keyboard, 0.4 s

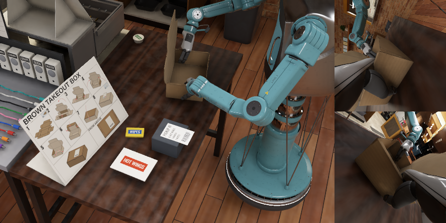R 96 1275 1639, -30 95 -2, -14 -7 -99, 4, tips 17 40 122, 21 58 124, 5 59 123. L 100 1282 1388, -41 90 16, -14 11 -98, 5, tips 11 -33 124, 19 -51 121, 4 -54 122. Base. Camera 2078, 1 71 71, 100 -2 0

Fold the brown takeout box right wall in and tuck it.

R> x4 L> x5 B 31 -30 4.1
